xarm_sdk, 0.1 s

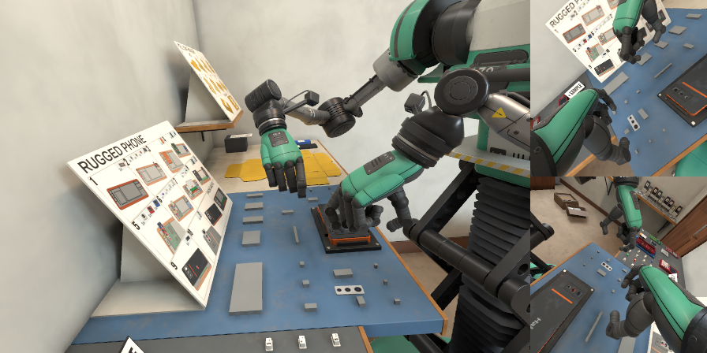R 418 -112 122, -15 2 -99, 14 99 -1, 29, tips 16 16 107, 16 77 107, 6 44 74, -10 40 66, -21 39 60. L 369 58 115, -10 -6 -99, -91 41 6, 36, tips 15 -12 112, 15 -82 113, 7 -43 75, -10 -40 66, -21 -39 60. Base. Camera 604 399 349, -22 -92 -32, -96 25 -8
right.set_servo_cartesian([418.0, -111.9, 122.1, -179.7, -8.7, 172.2])
right.set_gripper_position(258)
right.move_thumb(16.1, 16.4, 106.7)
right.move_index(16.0, 77.5, 107.5)
right.move_middle(6.1, 43.6, 74.0)
right.move_ring(-9.8, 40.2, 66.0)
right.move_little(-21.4, 39.1, 59.5)
left.set_servo_cartesian([368.9, 57.7, 114.7, 176.3, -5.1, -113.9])
left.set_gripper_position(315)
left.move_thumb(15.2, -11.9, 111.9)
left.move_index(15.3, -81.7, 112.7)
left.move_middle(6.5, -43.3, 74.5)
left.move_ring(-9.9, -40.0, 66.0)
left.move_little(-20.9, -39.3, 59.5)
base.move(0.0, 0.0, 0.0)

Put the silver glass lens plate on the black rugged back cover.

right.set_servo_cartesian([414.1, -90.8, 110.8, -179.6, -8.3, 181.7])
right.set_gripper_position(257)
right.move_thumb(15.9, 16.9, 106.9)
right.move_index(15.7, 77.8, 107.2)
right.move_middle(6.1, 43.9, 74.1)
right.move_ring(-10.1, 40.0, 66.1)
right.move_little(-20.9, 39.0, 60.0)
left.set_servo_cartesian([390.2, 108.9, 132.4, 177.2, -6.5, -120.0])
left.set_gripper_position(320)
left.move_thumb(14.4, -11.4, 112.0)
left.move_index(15.3, -81.9, 113.2)
left.move_middle(6.5, -43.3, 74.6)
left.move_ring(-9.9, -40.0, 65.8)
left.move_little(-21.4, -39.3, 58.9)
base.move(0.0, -0.2, 0.0)
